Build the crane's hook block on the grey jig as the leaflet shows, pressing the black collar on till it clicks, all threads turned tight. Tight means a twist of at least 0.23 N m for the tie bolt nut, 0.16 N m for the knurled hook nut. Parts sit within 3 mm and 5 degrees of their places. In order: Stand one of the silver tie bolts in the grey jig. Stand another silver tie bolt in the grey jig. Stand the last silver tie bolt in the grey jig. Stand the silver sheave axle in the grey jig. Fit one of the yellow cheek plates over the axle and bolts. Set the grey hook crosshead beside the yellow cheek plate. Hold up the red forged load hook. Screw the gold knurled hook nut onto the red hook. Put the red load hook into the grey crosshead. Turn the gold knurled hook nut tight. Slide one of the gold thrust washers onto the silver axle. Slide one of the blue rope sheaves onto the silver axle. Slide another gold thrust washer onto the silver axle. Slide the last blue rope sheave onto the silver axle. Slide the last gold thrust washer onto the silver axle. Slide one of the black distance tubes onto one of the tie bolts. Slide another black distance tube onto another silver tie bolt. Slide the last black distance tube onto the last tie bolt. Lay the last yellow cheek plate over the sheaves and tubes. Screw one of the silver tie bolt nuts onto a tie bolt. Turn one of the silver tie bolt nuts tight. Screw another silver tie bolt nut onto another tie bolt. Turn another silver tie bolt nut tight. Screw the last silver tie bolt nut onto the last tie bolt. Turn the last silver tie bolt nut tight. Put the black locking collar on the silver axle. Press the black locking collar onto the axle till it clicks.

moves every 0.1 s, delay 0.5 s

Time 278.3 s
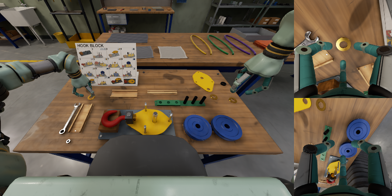C550 R600581326500600500482500402049t500467647i528517646m472516647e635538267 L397629361500600500499500600060t500538639i533481639m467481639e377552294 E500550

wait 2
L500510499e505504506
L500521500
L501527500
L500526500t500498498i496502495m504502495
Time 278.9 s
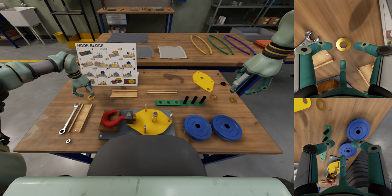C550 R599581326500600500482500402049t500467647i528517646m472516647e635538267 L397629361500600500499500600060t500538639i533481639m467481639e377552294 E500550

L500520499t500494494i496502494m504502494
L500514499i496502494m504502494
L500508499i496502497m504502497
Li496502499m504502499
Lt500499499i496502500m504502500
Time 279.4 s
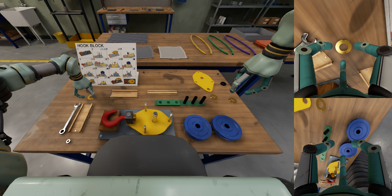C550 R599581326500600500482500402049t500467647i528517646m472516647e635538267 L397633361500600500499500600060t500538639i533481639m467481639e378554295 E500550

Lt500498499i496503500m501501500
Lt500497500i500500499m499500500
Lt500497500i500499500
Lt500498500i495503498m505502498
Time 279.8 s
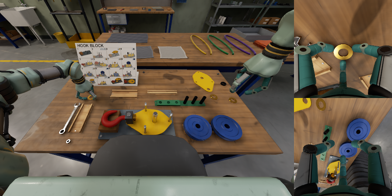C550 R599581326500600500482500402049t500467647i528517646m472516647e635538267 L397639361500600500499500600048t500532633i528484633m472484633e379557296 E500550

Li494504498m506503498
L500500498t500498499i493505498m507504498
Lt500497498
L500498499i493503498
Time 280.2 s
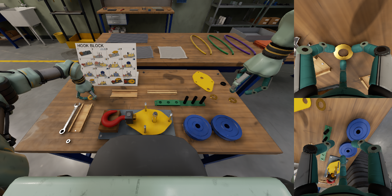C550 R599581326500600500482500402049t500467647i528517646m472516647e635538267 L397639361500600500499500600044t500531633i526486633m474485633e379558296 E500550

L500494499
L500486499
L501475498500502500500
L506463496500505500500t500496498i493504497m508503497
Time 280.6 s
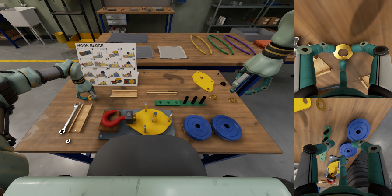C550 R599581326500600500482500402049t500467647i528517646m472516647e635538268 L397639361500600500499500600043t500530633i525486632m475486632e379558296 E500550

L515453491500511500500t500495498i492505496m508504496
L528449486500515500500
L541451480500519500500t500494497i491506495m509506495
L550457476500520500500
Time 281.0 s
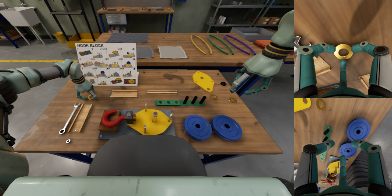C550 R599581326500600500482500402049t500467647i528517646m472516647e635538267 L397638361500600500499500600043t500531633i524486633m475486633e379557296 E500550

L557464473500521500500t500492496i490506494m511506494
L560470471500521500500i489507494m512507494
L563475470499521500500
L564478469499521499500t500490496i487508493m513508493
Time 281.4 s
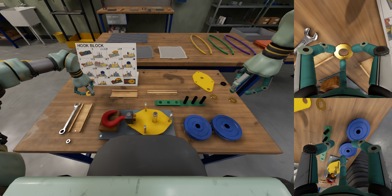C550 R599581326500600500482500402049t500467647i528517646m472516647e635538267 L402624359500600500510500599043t500531633i524486633m475485633e377550294 E500550

L564481469499521499500
L565484469500521499500t500489495i486508492m514509492
L565486469500521500500i485509491m515509491
L565488468500521500500e535487524
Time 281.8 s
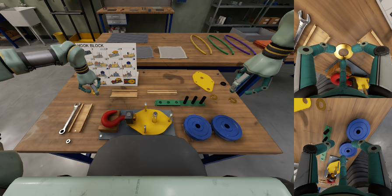C550 R599581326500600500482500402049t500467647i528517646m472516647e635538267 L420613351499600501533500595043t500531633i524486633m475486633e378542294 E500550

L565489468500521500500t500488494i484510490m516510490
L566491468500520499500
L566492468500521499500t500486493i483511489m518511489
L566494468499521499500
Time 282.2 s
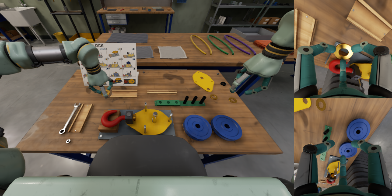C550 R599581326500600500482500402049t500467647i528517646m472516647e635538267 L440607342500600500553500585043t500531633i524486633m475486633e383538298 E500550

L566495468499521500500i481511488m519512488
L566497468499521500500t500485492i481512487m519512487
L566498468500520500500i480512486m520513486
L564500469500520499500t500484491
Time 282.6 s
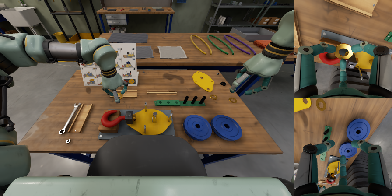C550 R599581326500600500482500402049t500467647i528517646m472516647e635538267 L461604332500600501571500571043t500531633i524486633m475486633e394534306 E500550

L563502469500520499500t500483491i479513485m521513485
L556504473500518499500
L545506477500515499500t500482490i478514484m522514484
L531506484500510499500
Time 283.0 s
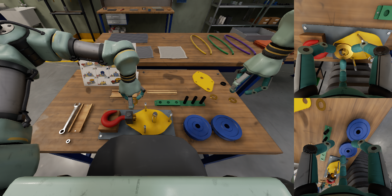C550 R599581326500600500482500402049t500467647i528517646m472516647e635538267 L482603323499600500585501553043t500531633i524486633m475486633e411532314 E500550

R498498499 L516504490500506499500
hold
hold
hold
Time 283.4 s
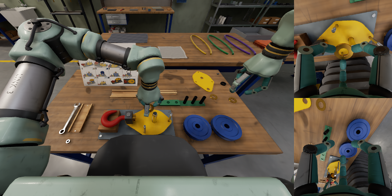C550 R599581326500600500482500402049t500467647i528517646m472516647e634538267 L501604314500600500594500534043t500531633i524486633m475486633e430532319 E500550

hold
hold
hold
hold
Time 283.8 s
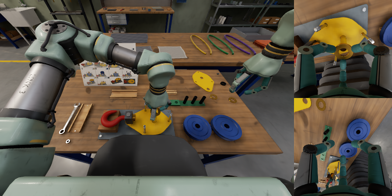C550 R599581326500600500482500402049t500467647i528517646m472516647e634538268 L507606311500600500596500527043t500531633i524486633m475486633e438533320 E500550

L498499500
hold
hold
hold
hold
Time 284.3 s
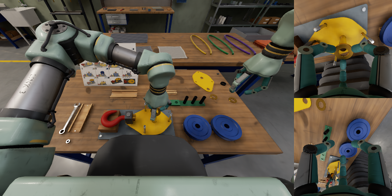C550 R599581326500600500482500402049t500467647i528517646m472516647e634538268 L507606311500600500596500527043t500531633i524486633m475486633e439533320 E500550

L499499498
L499500497
L499504497m522515483
L499509497
L499514498
L499518499
L499526499
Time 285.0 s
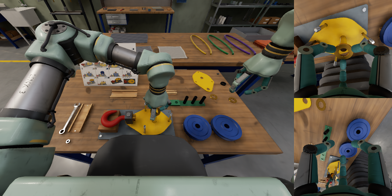C550 R599581326500600500482500402049t500467647i528517646m472516647e634538268 L507606311500600500596500527043t500531633i524486633m475486633e438533320 E500550

L499534499
L499541498
L499543499
L499537499
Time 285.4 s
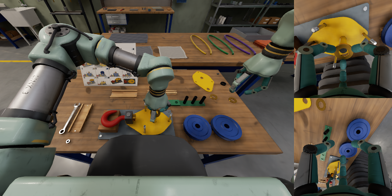C550 R599581326500600500482500402049t500467647i528517646m472516647e634538268 L507609311500600500596500527043t500531633i524486633m475486633e439535321 E500550

L499529499
L499517498
hold
hold
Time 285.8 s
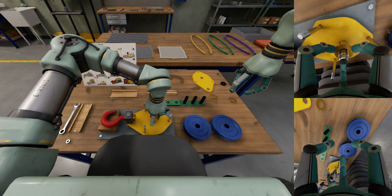C550 R599581326500600500482500402049t500467647i528517646m472516647e634538267 L507620311500600500596500527043t500531633i524487633m475486633e440541322 E500550

hold
hold
R500502495500499500500t500497499i504502500m497502500 L499498499t500486492i483511489m517512488
R501507491500497500500t500488499i511506500m490506500 L499497499t500495498i494504497m506505497
